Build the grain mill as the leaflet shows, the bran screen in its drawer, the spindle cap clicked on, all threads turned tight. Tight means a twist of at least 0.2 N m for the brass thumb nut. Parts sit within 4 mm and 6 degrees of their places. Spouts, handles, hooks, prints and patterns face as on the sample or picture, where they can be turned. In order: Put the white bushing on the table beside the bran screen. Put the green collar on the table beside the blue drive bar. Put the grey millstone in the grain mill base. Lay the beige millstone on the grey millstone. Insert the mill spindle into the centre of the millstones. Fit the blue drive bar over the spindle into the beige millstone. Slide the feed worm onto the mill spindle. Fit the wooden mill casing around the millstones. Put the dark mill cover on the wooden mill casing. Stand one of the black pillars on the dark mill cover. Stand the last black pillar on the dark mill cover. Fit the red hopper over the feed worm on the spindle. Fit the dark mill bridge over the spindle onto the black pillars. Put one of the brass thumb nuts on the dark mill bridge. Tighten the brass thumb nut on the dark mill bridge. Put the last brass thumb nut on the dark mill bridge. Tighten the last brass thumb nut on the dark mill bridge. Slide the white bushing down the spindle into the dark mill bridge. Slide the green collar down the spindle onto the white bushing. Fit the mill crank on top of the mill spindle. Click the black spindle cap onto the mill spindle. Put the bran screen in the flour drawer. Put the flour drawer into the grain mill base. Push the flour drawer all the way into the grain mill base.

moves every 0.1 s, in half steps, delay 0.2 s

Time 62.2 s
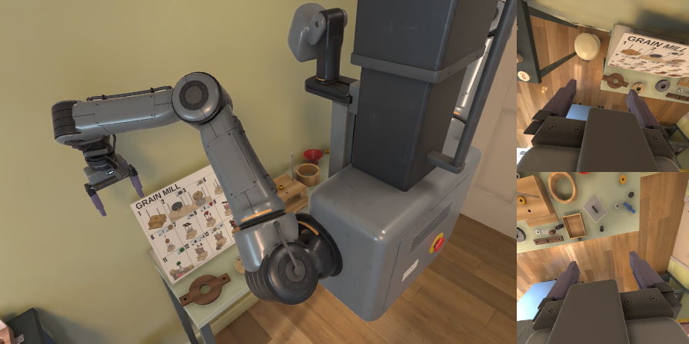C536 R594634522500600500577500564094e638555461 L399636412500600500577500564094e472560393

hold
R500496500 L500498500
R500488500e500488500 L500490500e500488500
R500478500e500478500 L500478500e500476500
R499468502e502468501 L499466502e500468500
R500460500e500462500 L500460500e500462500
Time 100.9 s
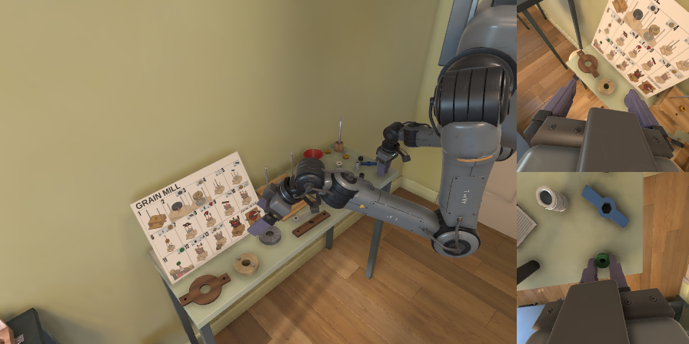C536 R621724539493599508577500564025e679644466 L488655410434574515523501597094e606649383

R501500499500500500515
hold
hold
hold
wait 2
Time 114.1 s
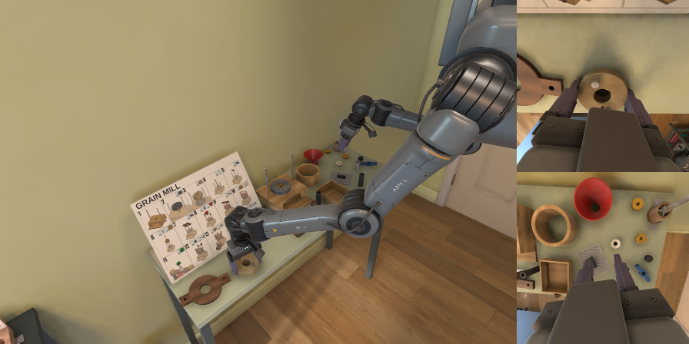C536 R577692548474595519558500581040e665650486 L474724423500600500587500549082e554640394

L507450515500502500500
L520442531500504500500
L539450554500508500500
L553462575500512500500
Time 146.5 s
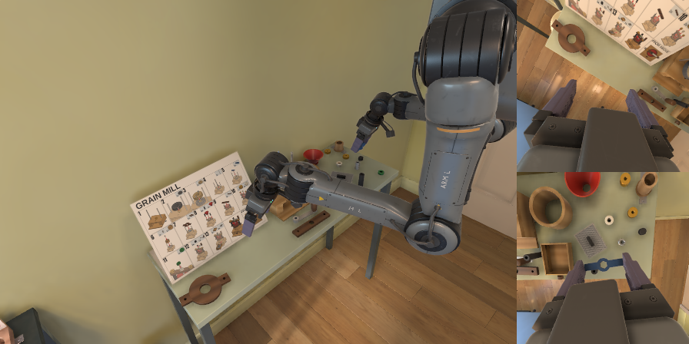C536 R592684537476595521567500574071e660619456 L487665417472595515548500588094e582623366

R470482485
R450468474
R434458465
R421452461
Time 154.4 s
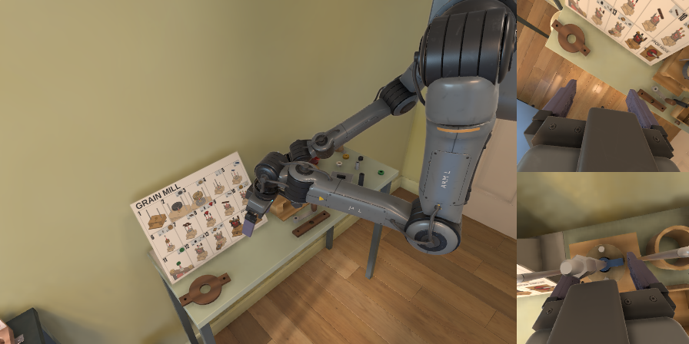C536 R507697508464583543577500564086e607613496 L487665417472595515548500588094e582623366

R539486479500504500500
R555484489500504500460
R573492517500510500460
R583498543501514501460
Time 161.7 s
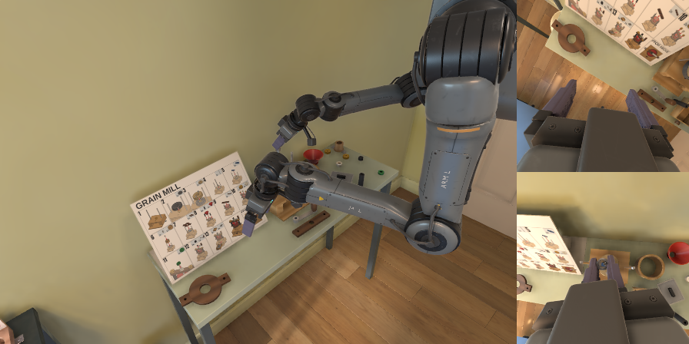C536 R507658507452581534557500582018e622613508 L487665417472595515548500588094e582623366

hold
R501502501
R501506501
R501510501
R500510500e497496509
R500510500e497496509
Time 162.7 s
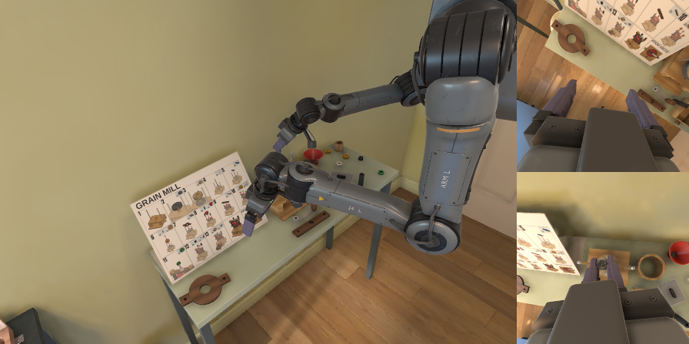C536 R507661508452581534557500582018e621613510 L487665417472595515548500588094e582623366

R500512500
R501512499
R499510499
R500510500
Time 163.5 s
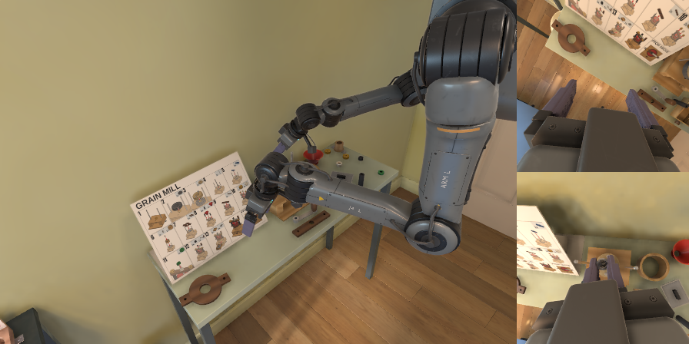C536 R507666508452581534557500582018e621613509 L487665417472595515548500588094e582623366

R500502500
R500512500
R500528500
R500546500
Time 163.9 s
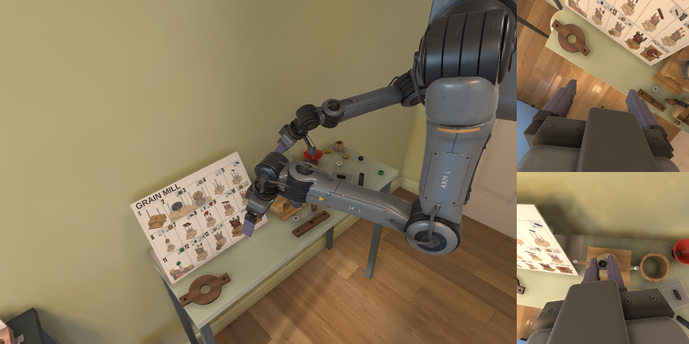C536 R507667508452581534557500582018e621613509 L487665417472595515548500588094e582623366

R500556500
R500560500
R500562500
R500558500
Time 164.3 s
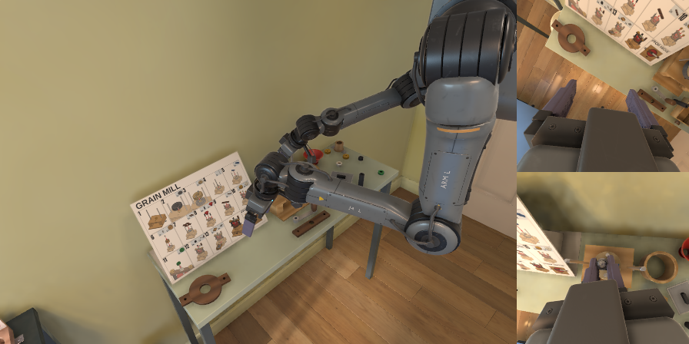C536 R507679508452581534557500582018e619614507 L487665417472595515548500588094e582623366

R500550500
R500536500
R500522500
R500510500
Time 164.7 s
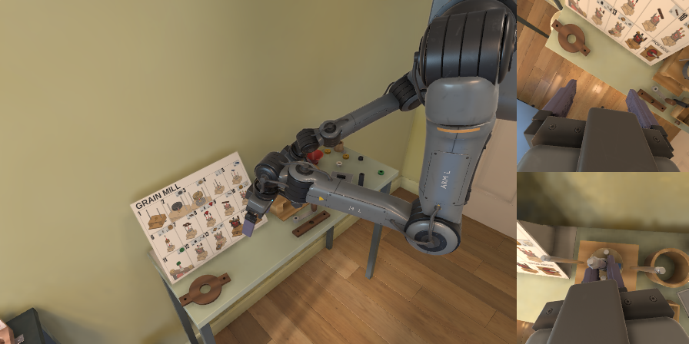C536 R507690507452581534557500582018e617614503 L487665417472595515548500588094e582623365

hold
hold
hold
R500500500501502501515
hold
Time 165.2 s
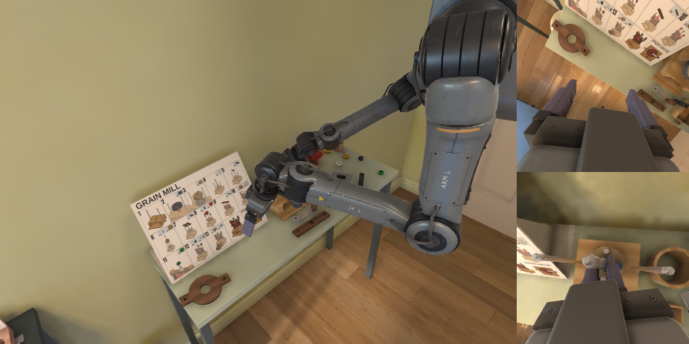C536 R507692507452581534557500582018e616614503 L487665417472595515548500588094e582623366

R500498500500500500500
R500498500
hold
hold
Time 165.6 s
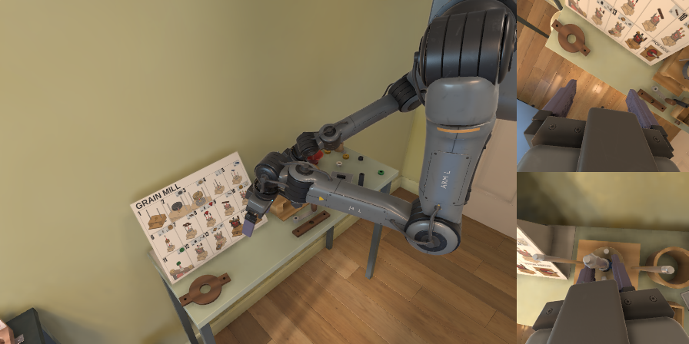C536 R507691508452581534558500582033e616614503 L487665417472595515548500588094e582623366

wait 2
R514494491
R529488481
R549488481
R563490489500500500496e557502527
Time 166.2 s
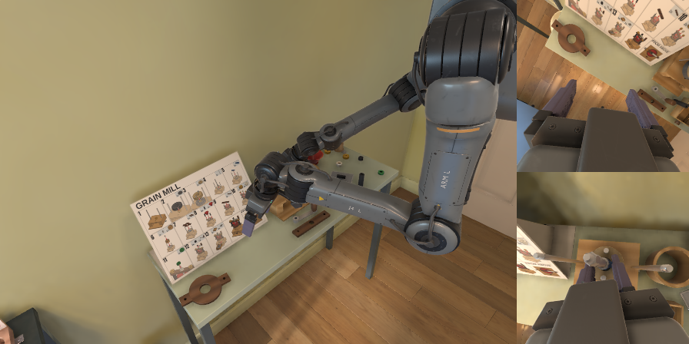C536 R509690506452581534558500582033e620615504 L487665417472595515548500588094e582623366

R581504511499500499500e570498534
R587518536497500497500e577494532
R571532562496500493500e563492524
R547538581494500492500e537494516
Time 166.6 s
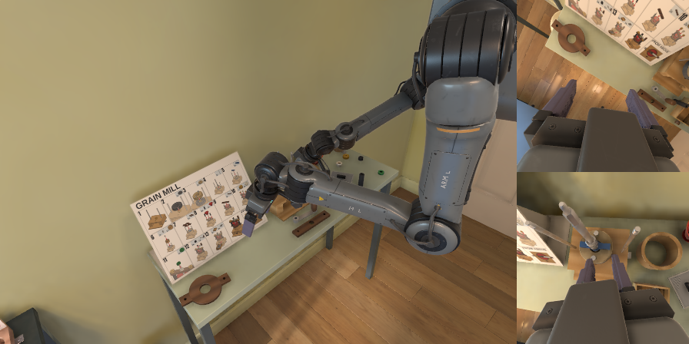C536 R524690506453581534558500582033e635615510 L487665417472595515548500588094e582623366

R515538583e506496511
R495538578497500497500
R487534551
R492528526
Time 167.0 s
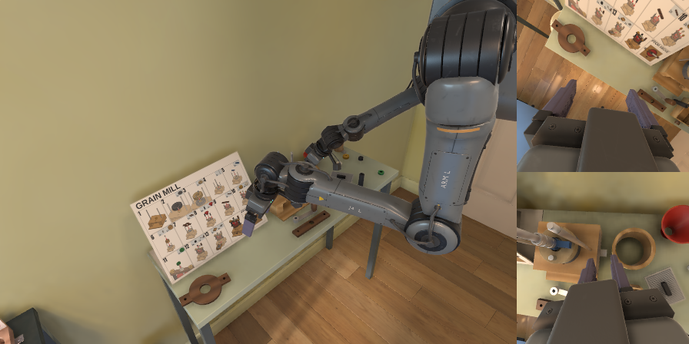C536 R532698523456584531558500582029e637613513 L487665417472595515548500588094e582623366

R499518507
hold
hold
hold
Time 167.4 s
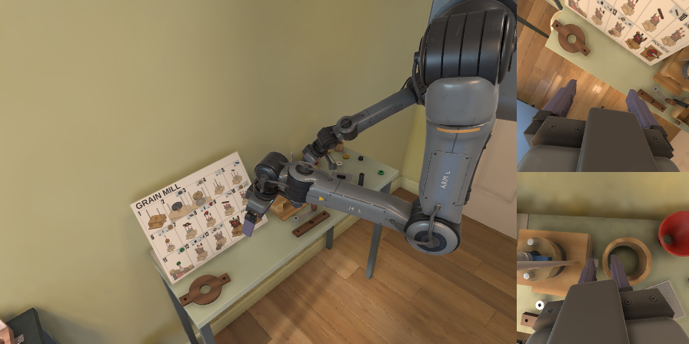C536 R531703528456585530558500582029e635614512 L487665417472595515548500588094e582623366

R500510500501500499500
R500522500
R499528501
R500530503
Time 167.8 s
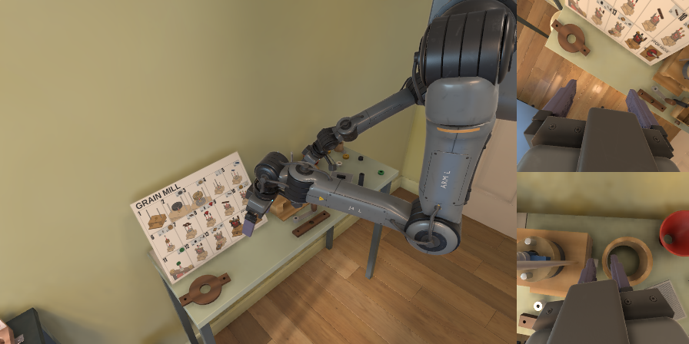C536 R531706528457585531558500582029e633614511 L487665417472595515548500588094e582623366

R500528500
R501522499
R501512499
R500504500
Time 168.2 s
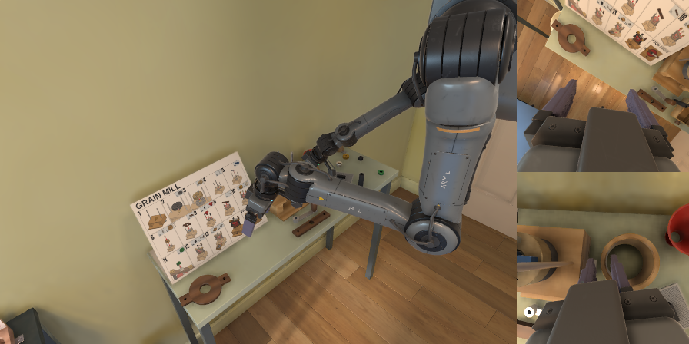C536 R531712529457585531558500582029e630615509 L487665417472595515548500588094e582623366

hold
R500500500500500500471
hold
hold
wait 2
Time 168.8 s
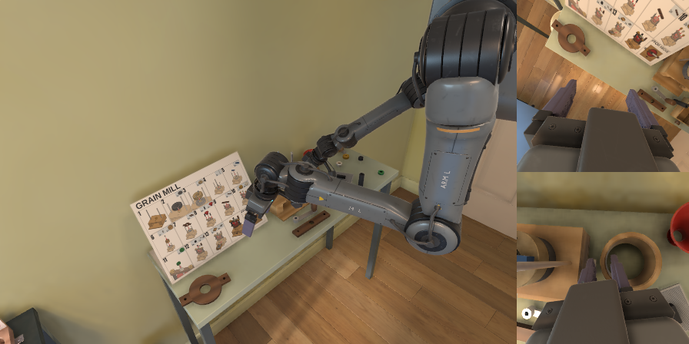C536 R531712529457585531558500582029e630615509 L487665417472595515548500588094e582623366

hold
hold
hold
hold
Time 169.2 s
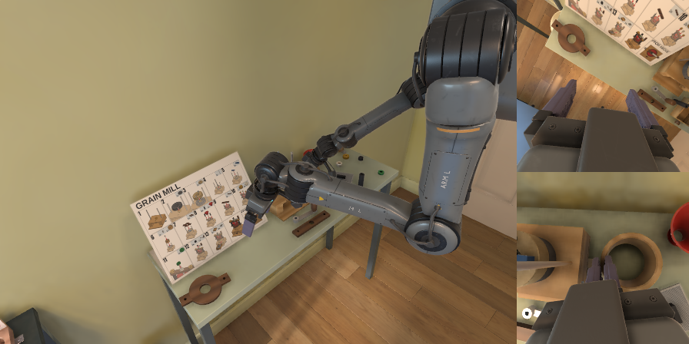C536 R531712528457585531558500582010e630615509 L487665417472595515548500588094e582623366

hold
R500484500
R500464500
R500444494500498500500
R503428486500496500500e536490526
R506416470500494500500e542488526
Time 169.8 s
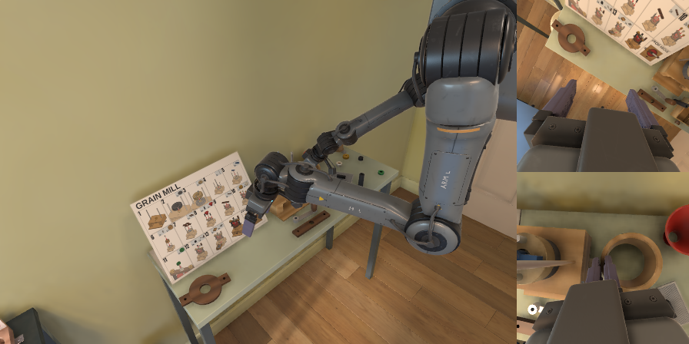C536 R531705528457585530557500582010e634614511 L487665417472595515548500588094e582623366

R509410459500492500500e541490520
R512406450500492500500e539492515
R512404447500492500500
R510404449500490500500
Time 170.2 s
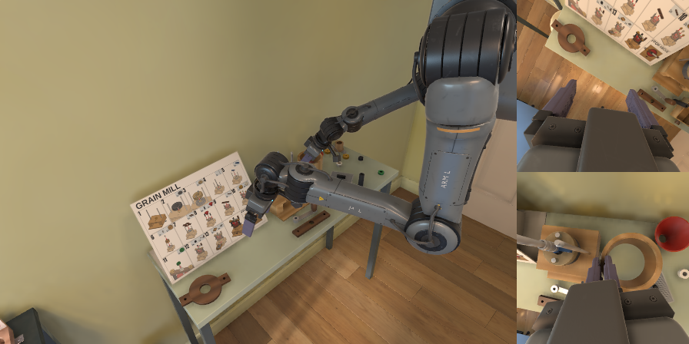C536 R533685519455585528553500585010e643612516 L487665417472595515548500588094e582623366

R509404447500490500500
R507406446500490500500
R497408445500488500500
R473412447500480500500
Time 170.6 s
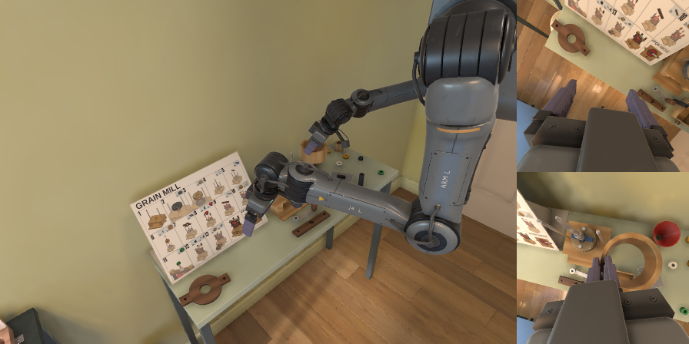C536 R536664507453585524546500589010e649612514 L487665417472595515548500588094e582623366

R447424452500472500500
R420448462500468500500
R405472475500468500500e397514443
R404488488500472500500
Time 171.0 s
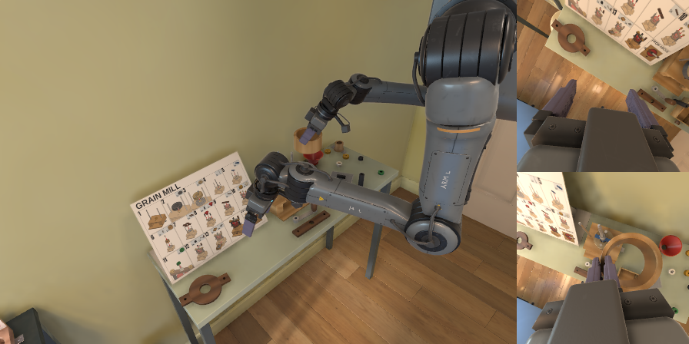C536 R525648497449585515528500596010e638620497 L487665417472595515548500588094e582623365

R412502496500476500500
R439514497501484501500
R467516499501492501500
R489512500
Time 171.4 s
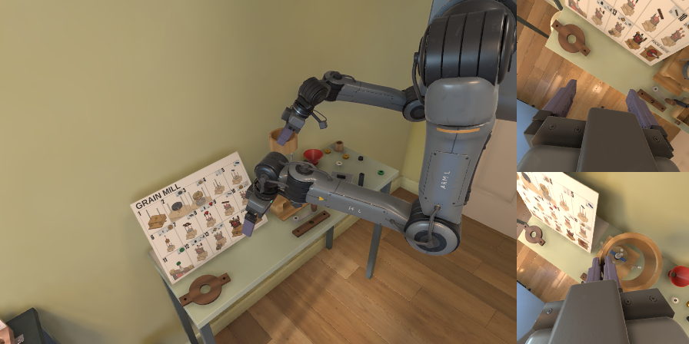C536 R506648495447585505510500599010e620618495 L487665417472595515548500588094e582623365

hold
hold
hold
R500516500
R499534501
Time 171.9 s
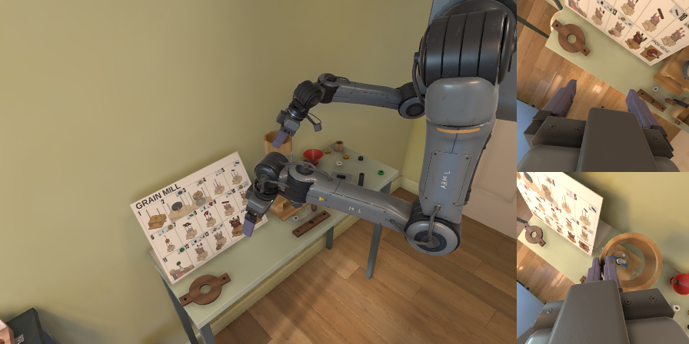C536 R505650495447585505509500600010e619617497 L487665417472595515548500588094e582623366

R499554501
R500570500
R501576501
R501578501
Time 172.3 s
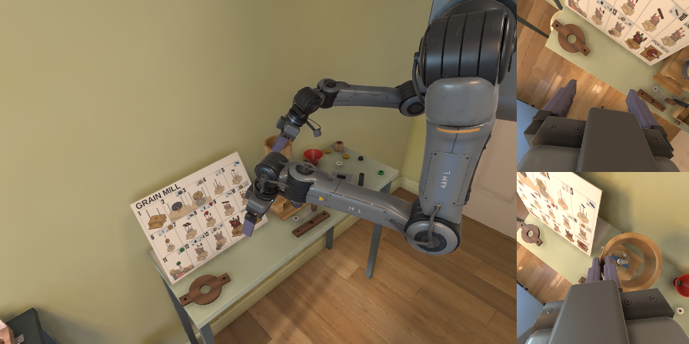C536 R505659495447585505509500600010e621616501 L487665417472595515548500588094e582623366

R500578500
R500576500
R501570501
R501562501
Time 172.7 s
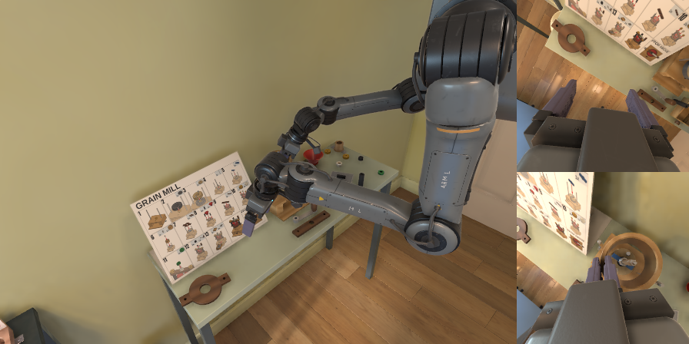C536 R505677495447585505509500600010e621616503 L487665417472595515548500588094e582623366

R500548500
R499538499
R500532500
R501532501
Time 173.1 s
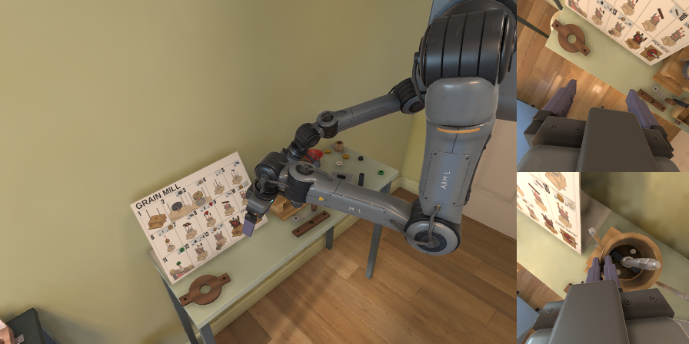C536 R505690495447585505509500600010e619616501 L487665417472595515548500588094e582623366

R500528500
R500520500
R500510500
hold
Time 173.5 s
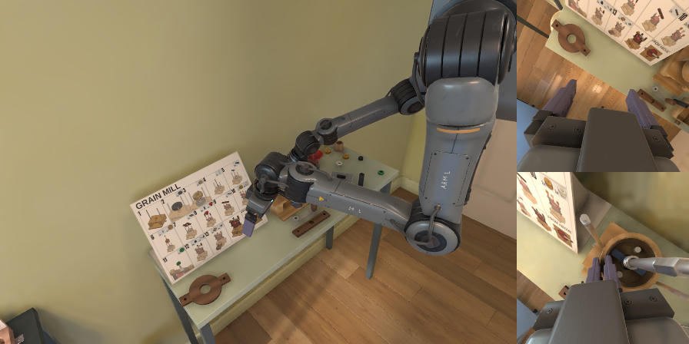C536 R505697495447585505509500600010e617616500 L487665417472595515548500588094e582623366

R500500500
hold
R500500500500500500510
R500500500500500500509
hold
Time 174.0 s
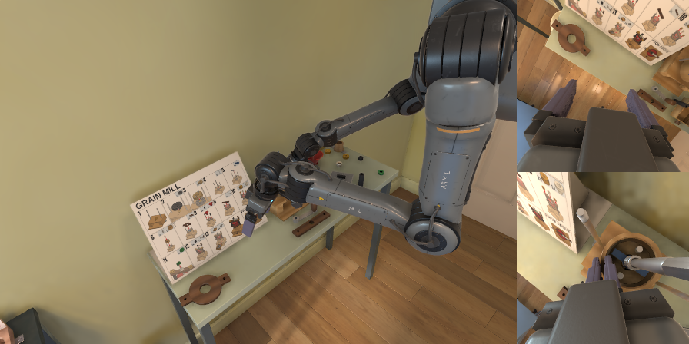C536 R505698495447585505509500600010e616616500 L487665417472595515548500588094e582623366

hold
hold
hold
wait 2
R500482500
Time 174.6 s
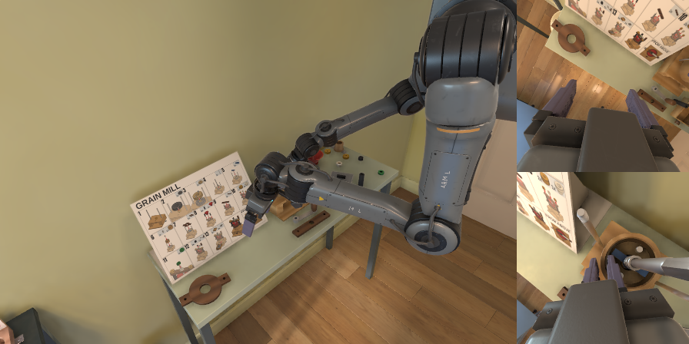C536 R505697496447585505509500600019e616616500 L487665417472595515548500588094e582623366

R503464500
R519456507500502497500
R539456515498506496500e544502520
R566462524498514493500e566504521
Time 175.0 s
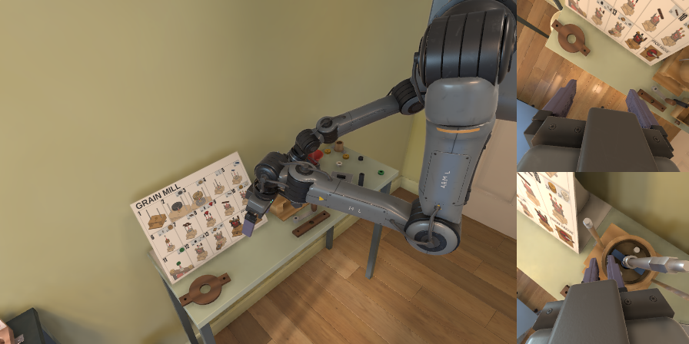C536 R506691496448585505510500600019e620616501 L487665417472595515548500588094e582623366

R588470532497518492500
R601476536496520490500
R603480540495520487500
R600488546494524486500
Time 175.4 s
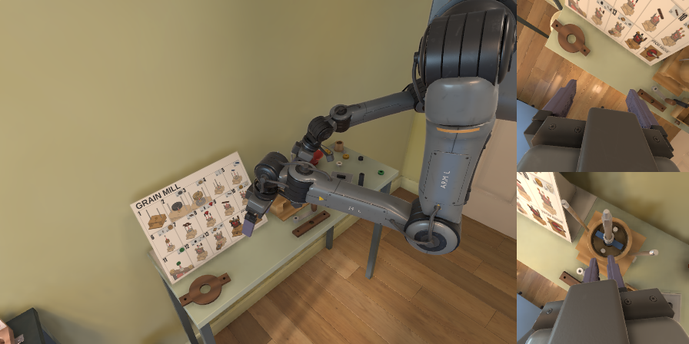C536 R524684502454588509522501597019e637617505 L487665417472595515548500588094e582623366

R596500553494528486500
R592516563495530485500
R582526570494528483500
R567534575495526485500
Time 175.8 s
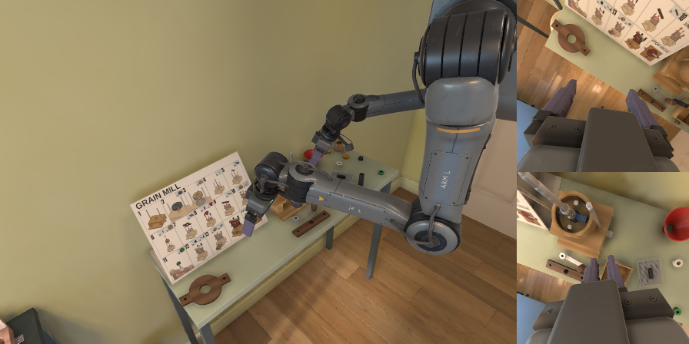C536 R546683514466593514542502591019e652618502 L487665417472595515548500588094e582623366

R551538571495522487500e502498504
R535532556497516492500
R521520536500510494500
R510510515500506497500
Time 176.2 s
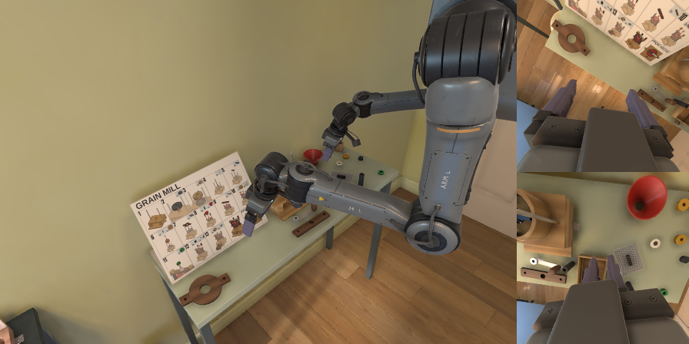C536 R558691529477596515556501583019e653617501 L487665417472595515548500588094e582623366

R502502504499502499500
R500500500
hold
B500499499
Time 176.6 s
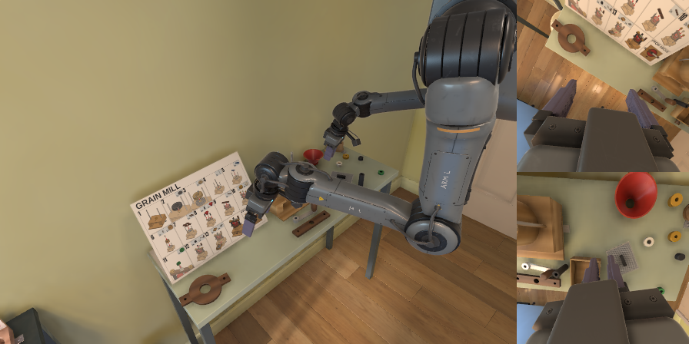C536 R559692531479597515558500581019e653618501 L487665417472595515548500588094e582623366

B499495490
B498489475
B497482458
B496476445
B495473439
